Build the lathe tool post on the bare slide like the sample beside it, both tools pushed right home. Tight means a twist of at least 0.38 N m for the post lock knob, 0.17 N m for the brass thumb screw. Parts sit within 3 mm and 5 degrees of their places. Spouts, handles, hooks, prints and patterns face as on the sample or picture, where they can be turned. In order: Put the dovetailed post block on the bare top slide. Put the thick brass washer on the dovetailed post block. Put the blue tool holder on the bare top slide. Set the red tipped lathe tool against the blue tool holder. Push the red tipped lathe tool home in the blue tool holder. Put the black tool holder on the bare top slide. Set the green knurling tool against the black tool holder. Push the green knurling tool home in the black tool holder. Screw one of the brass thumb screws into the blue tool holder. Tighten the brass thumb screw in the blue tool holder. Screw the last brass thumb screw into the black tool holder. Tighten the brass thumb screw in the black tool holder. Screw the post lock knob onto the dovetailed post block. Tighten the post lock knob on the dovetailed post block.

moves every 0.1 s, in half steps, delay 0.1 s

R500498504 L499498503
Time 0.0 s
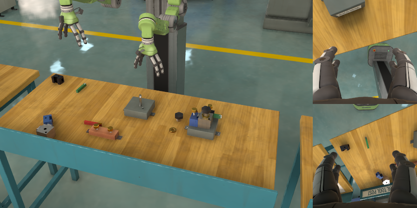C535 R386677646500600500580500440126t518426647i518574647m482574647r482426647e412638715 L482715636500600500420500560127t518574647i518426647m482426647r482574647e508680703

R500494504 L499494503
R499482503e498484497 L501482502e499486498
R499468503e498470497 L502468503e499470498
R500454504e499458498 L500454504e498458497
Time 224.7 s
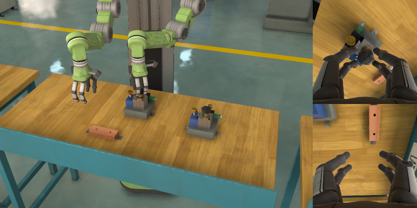C535 R415707562500600500466500406069t518458647i518543647m482543647r482457647e427664635 L473716586500600500540500408039t518527647i518473647m482473647r482527647e519669647

L498498501500394500500
L500498500500392500500
L501500502500392500500
L501498502500394500500
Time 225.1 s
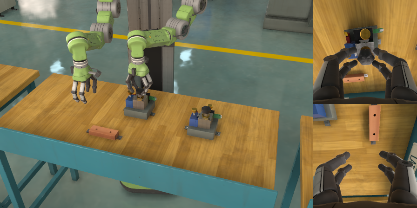C535 R415707562500600500466500406069t518458647i518543647m482543647r482457647e427664635 L473716586500600500593500463039t518527647i518473647m482473647r482527647e519665647

L501500502500394500500
L502498499500394500500
L503498501500394500500
L503498501500394500500
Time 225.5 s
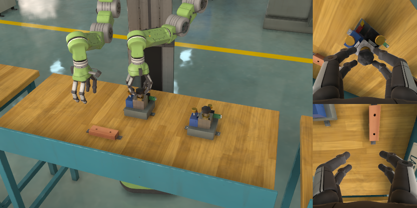C535 R415707562500600500466500406069t518458647i518543647m482543647r482457647e427664635 L473716586500600500592500539039t518527647i518473647m482473647r482527647e519661647

L501500502500394500500
L501500502500392500500
L502500503500392500500
L503498501500394500500
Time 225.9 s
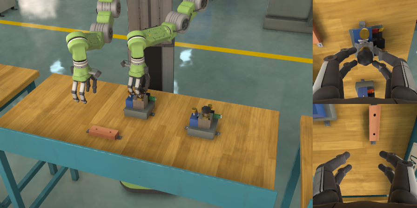C535 R415707562500600500466500406069t518458647i518543647m482543647r482457647e427664635 L473717586501600500547500588039t518527647i518473647m482473647r482527647e519657647

L503498501500394500500
L504498502500396500500
L502498503500406500500
L502498503500424500500
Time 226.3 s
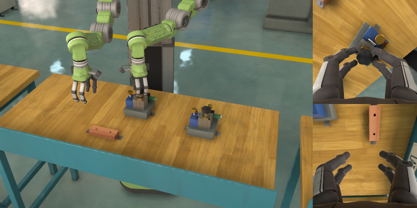C535 R415707562500600500466500406069t518458647i518543647m482543647r482457647e427664635 L473716586500600501463500593039t518527647i518473647m482473647r482527647e520653647

L501500502500454500500
L501500502
hold
hold
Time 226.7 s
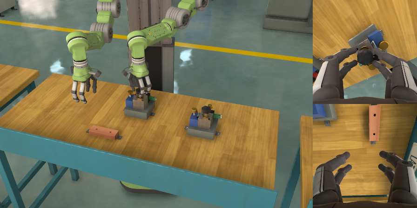C535 R415707562500600500466500406069t518458647i518543647m482543647r482457647e427664635 L473716586500600501439500579039t518527647i518473647m482473647r482527647e520651647

R501502502e499498498 L502504503t500495500i500506500m500505500r500495500e501512502
Re500500500 L502504503498504501500t500489500i500512500m500511500r500489500e501514502
Re500500500 L501500502t500488500i500513500m500512500r500488500e500512500
Re499496498 L501498502500504500500t500494500i500505500m500505500r500495500e499510498
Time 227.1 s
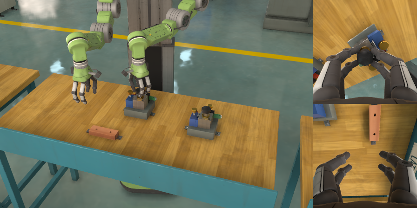C535 R415707562500600500466500406069t518458647i518543647m482543647r482457647e427664635 L473717586500600500440500580024t518520647i518480647m482480647r482520647e520653647

Re499494498 Lt500491496i500514494m500513495r500487495e498510497
L501500502499508498500t500481490i500529484m500528485r500473485
L501498502499532498500t500477488i500534480m500533481r500467481
L501496502500562500500t500477488i500535480m500533481r500467481
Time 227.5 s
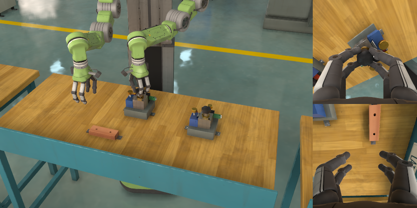C535 R415707562500600500466500406069t518458647i518543647m482543647r482457647e427663635 L473717586501600500445500583016t519516645i518484646m482484645r482516645e520655647

L501496502500586500500t499479489i500533481m500531483r500469483
L499496503498600501500t499480490i500532482m500530484
L499496503498604501500
L498496501501606502500t499478489i500534480m500532482r500467482
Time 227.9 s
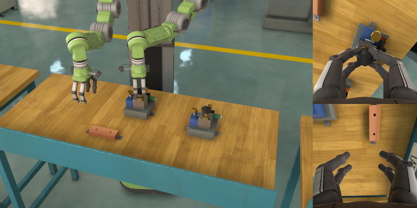C535 R415707562500600500466500406069t518458647i518543647m482543647r482457647e427663635 L473717586501600500506500600016t519515645i518484646m482485645r482516645e520657647

L498496501500606500500t499475486i500538476m500536478r500464478
L498496504500608500500t499478489i500534480m500532482r500467482
L498496504500608500500t499475486i500538476m500535478r500464478
L498496504500608500500t499472484i500541472m500539474r500460474
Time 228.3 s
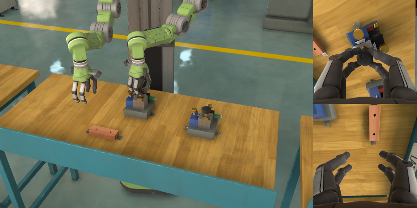C535 R415707561500600500466500406069t518458647i518543647m482543647r482457647e427664635 L473718586500600500574500567015t519515645i518484646m482485645r482516645e520660647

L498496504498606501500t499471482i500543470m500541472r500458471
L499496506498606501500t499471483r500458472
L499494506500606500500
L499494506500608500500
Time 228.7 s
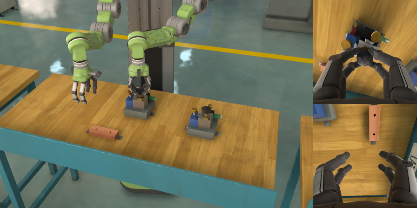C535 R415707561500600500466500406069t518458647i518543647m482543647r482457647e427664635 L473718586500600499600500506015t519515645i518485645m482485645r482516645e520663648

L499494506500608500500
L499494506500606500500
L500494507500606500500
L500496507501608502500
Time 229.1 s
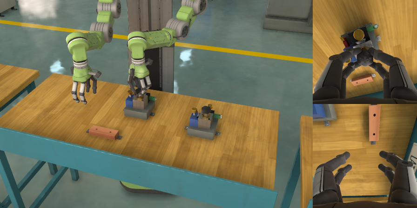C535 R415707561500600500466500406069t518458647i518543647m482543647r482457647e427664636 L473718586500600500575500434015t519515645i518485645m482486645r482516645e520666647

L501496506501606502500
L501494506500606500500i501542471m501540473r501458472
L501494506500608500500
L501496506500608500500
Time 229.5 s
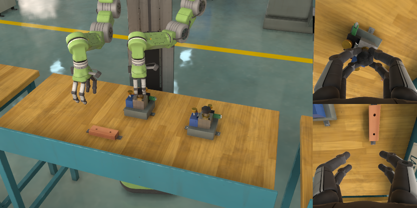C535 R415707561500600500466500406069t518458647i518543647m482543647r482457647e427664636 L473718586500600500497500400015t519515645i518485645m482486645r482516645e519669647

L503496505498606501500
L503494505498608501500
L502496503500608500500
L502496503500604500500
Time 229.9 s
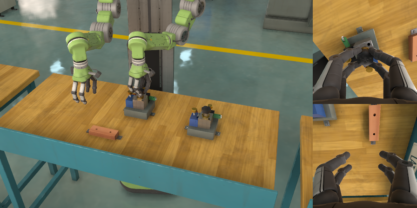C535 R415707561500600500466500406069t518458647i518543647m482543647r482457647e427664636 L473718586500600500428500431015t519515645i518485645m482486645r482516645e519672647

L502494503500594500500
L502494503500578500500
L502494503500546500500
hold
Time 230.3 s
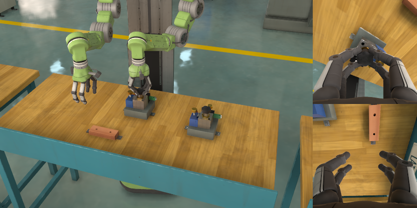C535 R415707561500600500466500406069t518458647i518543647m482543647r482457647e427664636 L473718586500600500401500486015t519515645i518485645m482486645r482516645e519675646

Li501542471m501540473r501458472
Li501542471m501540473r501458472
Lt499478488i501534480m501532482r501466481
L502494503500498500500t499492497i500513495m500512495r500487495
L502494503500496500500t500501500i500500501m500500501r500500501
L502496503t500501500i500499500m500499500r500501500
L502496503500490500500t500501499i500499499m500499499r500501499
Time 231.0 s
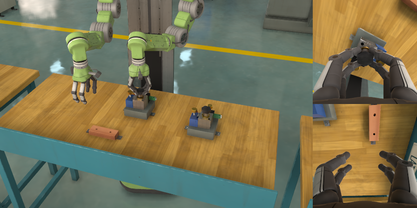C535 R415707561500600500466500406069t518458647i518543647m482543647r482457647e427664636 L473718586500600500401500489018t520517645i518484646m482484646r482517646e518675646

L502498503500466500500t500501499i500499499m500499499r500501499
L500498504500438500500t499505500i500494500m500494500r500505500
L500500504500414500500t499508500i500491500m500490500r500508500
L500500504500400500500t499509501i500490500m500491501r500509501
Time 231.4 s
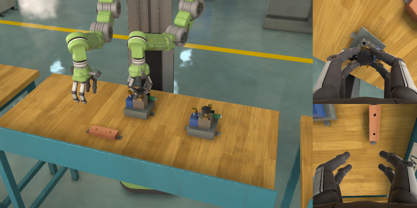C535 R415707562500600500466500406069t518458647i518543647m482543647r482457647e427664635 L473717586500600500406500465025t520521645i518480646m482481646r482520646e519673646

L501498502500394500500t499504501i500495500m500495501r500505501
L501498502500394500500t500500501r500501501
L501500502500392500500
L499500503500392500500
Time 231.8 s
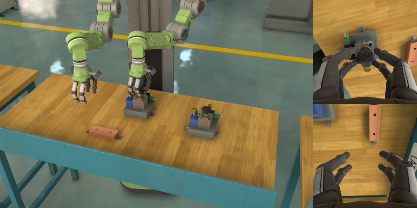C535 R415707562500600500466500406069t518458647i518543647m482543647r482457647e427664635 L473717586500600500455500411040t518528646i518472646m482473647r482528647e519670647

L499500503500394500500i500501501
L499498503500394500500
L499498503500394500500
L501498502500392500500
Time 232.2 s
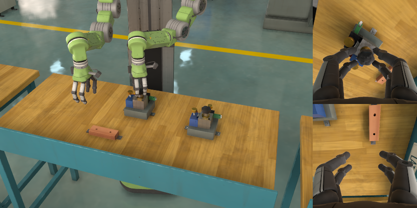C535 R415707562500600500466500406069t518458647i518543647m482543647r482457647e427664635 L473717586500600500531500405039t519527646i518473647m482473647r482527647e520666647

L501500502501392502500e499490498
L500498500500392500500
L500498500500392500500
L500498500500394500500
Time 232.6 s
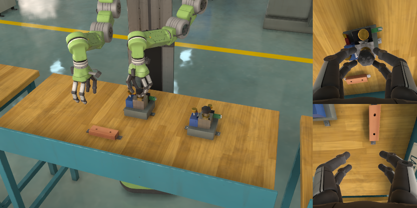C535 R415707562500600500466500406069t518458647i518543647m482543647r482457647e427664635 L473717586500600500585500447038t519527646i518473647m482473647r482527647e520663647

L503500501500394500500
L503498501500392500500
L503498501500392500500e499490498
L501498502500394500500e499498498
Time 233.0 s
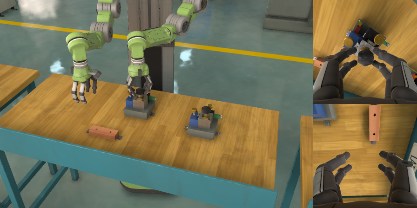C535 R415707562500600500466500406069t518458647i518543647m482543647r482457647e427664635 L473717586500600500595500531038t519527646i518473647m482473647r482527647e520660647

L501500502500394500500e499502498
L503500501500392500500e499502498
L503500501500392500500
Re499498498 L501498502500392500500e500502500
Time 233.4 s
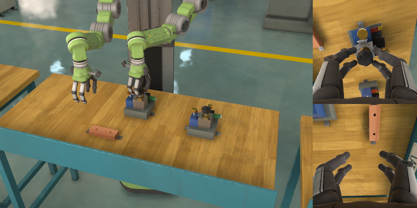C535 R415707562500600500466500406069t518458647i518543647m482543647r482457647e427664635 L473717586501600500545500589038t519527646i518473647m482473647r482527647e519659647

L502498503500392500500
L504498502500396500500
L504498502500406500500
L501498502500422500500
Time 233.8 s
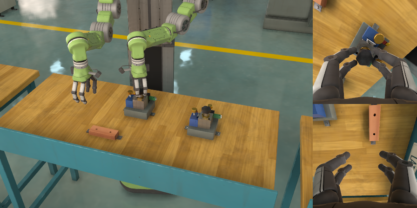C535 R415707562500600500466500406069t518458647i518543647m482543647r482457647e427663635 L473717586501600500469500595038t519527646i518473647m482473647r482527647e520658647

L501500502500454500500
hold
hold
hold
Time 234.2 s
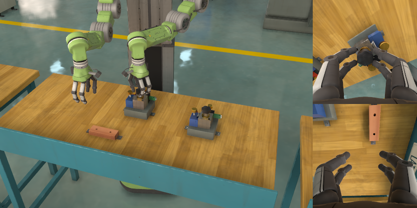C535 R415707562500600500466500406069t518458647i518543647m482543647r482457647e427663635 L473717586500600501437500578038t519527646i518473647m482473647r482527647e520656647

hold
L502498503
L502494503
hold
hold
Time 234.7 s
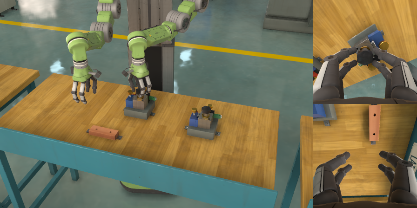C535 R415707562500600500466500406069t518458647i518543647m482543647r482457647e427663635 L473717586500600501437500578038t519527646i518473647m482473647r482527647e520656647

hold
Lt500496500i500505500m500504500r500495500
L501498502498502501500t500490500i500511500m500510500r500490500
L501498502498504501500t500488500i500513500m500512500r500488500
L502498503500504500500t500492500i500505500r500492500
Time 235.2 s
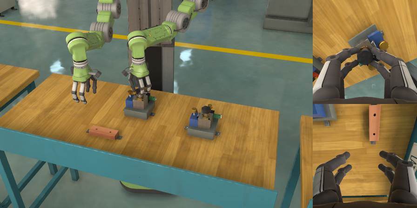C535 R415707562500600500466500406069t518458647i518543647m482543647r482457647e427663635 L473717586500600500438500578025t519520647i518480647m482479647r482521647e520656647

Lt500492497i500513495m500512496r500487495
L501500502500508500500t500484492i500527486m500524488r500475487
L501500502500532500500t499478487i500535479m500532481r500468481
L501498502500562500500t499475486i500538476m500534479r500465478
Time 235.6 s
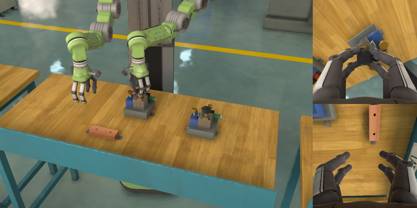C535 R415707562500600500466500406069t518458647i518543647m482543647r482457647e427663635 L473717586500600500443500582017t519516646i518483646m482485646r482515646e520656647

L501496502498586501500t499479489i500533481m500529484r500470483
L499496503498600501500t499480490i500533482
L499496503500606500500
L499496503500608500500t499478489i500535480m500531483r500468482
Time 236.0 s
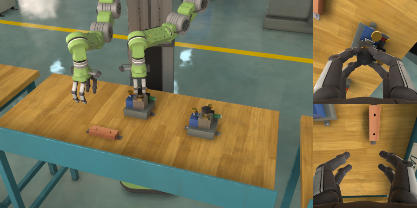C535 R415707561500600500466500406069t518458647i518543647m482543647r482457647e427663635 L473717586500600500503500600016t519515645i518484646m482485645r482515645e520658647

L499496503498606501500t499475487i500539476m500535479r500464478
L498496504498606501500t499472484i500542472m500538475r500460474
L498496504500608500500t499477488i500536479m500532482r500467480
L498496504500608500500i500537478m500532481r500466480
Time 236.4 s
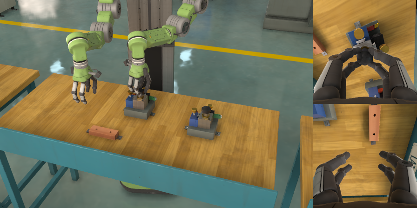C535 R415707561500600500466500406069t518458647i518543647m482543647r482457647e427663635 L473717586500600500572500569016t520515645i518484646m482485645r482515645e520661647

L499496506500608500500t499474486i500541474m500536477r500462476
L497496507500608500500t499471483i500544470m500540473r500459472
L498496508500608500500
L500496507501608502500r500459471
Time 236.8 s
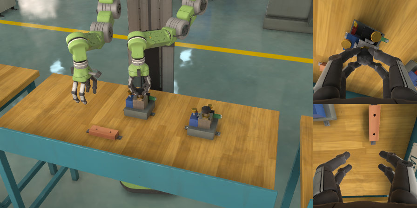C535 R415707561500600500466500406069t518458647i518543647m482543647r482457647e427663635 L473717586501600500600499497015t520515645i518484646m482486645r482515645e519664647

L500496507501608502500t498471483
L501496509500608500500
L501496509498606501500
L501496509500606500500
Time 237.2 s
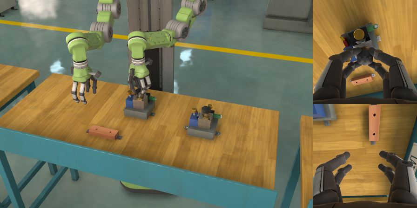C535 R415707561500600500466500406069t518458647i518543647m482543647r482457647e427663636 L473717586500600500569500428015t519515645i518484646m482486645r482515645e519667647

L503496508500608500500
L503496508500608500500
L503496508501608502500
L504496507500608500500
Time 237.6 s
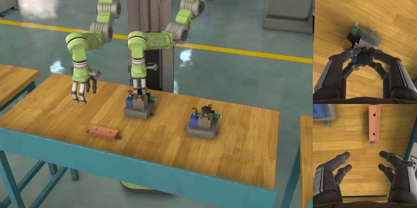C535 R415707561500600500466500406069t518458647i518543647m482543647r482457647e427663636 L473717586500600500508500400015t519515645i518484646m482486645r482515645e519671647

L504496507500608500500
L504496507500608500500
L505496504501606502500
L505496504500604500500
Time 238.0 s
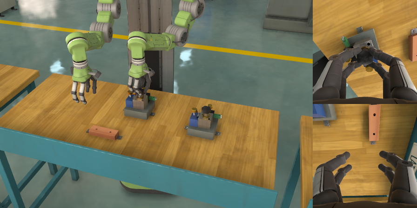C535 R415707561500600500466500406069t518458647i518543647m482543647r482457647e427663636 L473718586500600500428500431015t520515645i518484646m482486645r482515645e519674646

L505496504500594500500
L505496504500578500500
L505496504500546500500
L503496505500518500500
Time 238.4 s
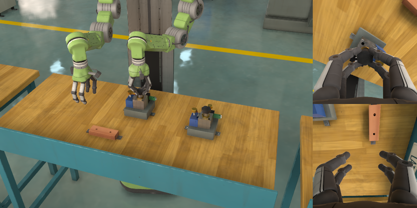C535 R415707561500600500466500406069t518458647i518543647m482543647r482457647e427663636 L473718586500600500401500486015t519515645i518484646m482486645r482515645e518676645

hold
hold
L505496504500498500500t499477488i501535480m501531482r501467481
L503496505500496500500t500492497i500513495m500512496r500487495
L503496505500494500500t500501500i500500501m500499500r500500501
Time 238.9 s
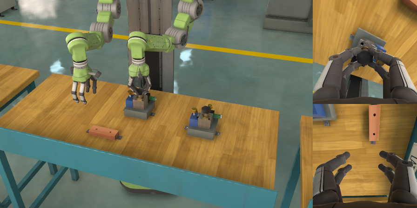C535 R415707561500600500466500406069t518458647i518543647m482543647r482457647e427663636 L473718586500600500401500490015t520515645i518484646m482486645r482515645e518677645

L502496503500490500500i500499500r500501500
L502498503502466499500t499501499i500499499m500499499r500501499
L503498505502436499500t499501499i500498499m500499499r500501499
L502498503500412500500t499504500i500494500m500494500r500506500
